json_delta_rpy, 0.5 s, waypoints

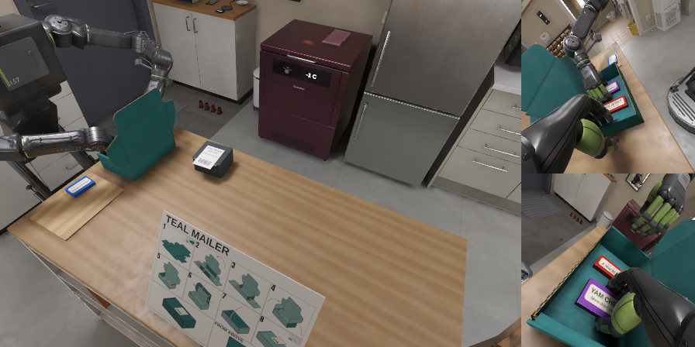R 504 29 869, -1 0 -100, 0 100 0, 50, tips 15 14 124, 21 78 126, 4 79 125, -13 79 122, -28 74 109. L 468 227 969, -2 0 -100, -19 98 0, 30, tips 15 -24 125, 21 -69 126, 4 -69 125, -13 -70 122, -28 -72 109. Base. Camera 1353 -508 1702, -32 63 -71, 88 47 3

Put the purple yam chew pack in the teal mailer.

{"right": {"position": {"x": -0.1, "y": 0.1, "z": 0.3}, "grip": 0.59, "thumb": {"thumb_x": -0.1, "thumb_y": -4.5, "thumb_z": -0.1}, "index": {"index_x": 0.0, "index_y": 5.0, "index_z": -0.2}, "middle": {"middle_x": 0.0, "middle_y": 5.0, "middle_z": -0.3}, "ring": {"ring_x": 0.0, "ring_y": 5.0, "ring_z": 0.0}, "little": {"little_x": 0.0, "little_y": 5.0, "little_z": 0.0}}, "left": {"position": {"x": 0.1, "y": -0.1, "z": 0.1}, "thumb": {"thumb_x": -0.2, "thumb_y": -0.1, "thumb_z": 0.0}, "index": {"index_x": 0.0, "index_y": 0.6, "index_z": -0.8}, "middle": {"middle_x": 0.0, "middle_y": 0.1, "middle_z": 0.0}, "ring": {"ring_x": 0.0, "ring_y": 0.1, "ring_z": 0.0}, "little": {"little_x": -0.1, "little_y": 0.1, "little_z": 0.0}}, "base": {"forward": 0.1, "left": -0.1, "turn_left": 0.0}}
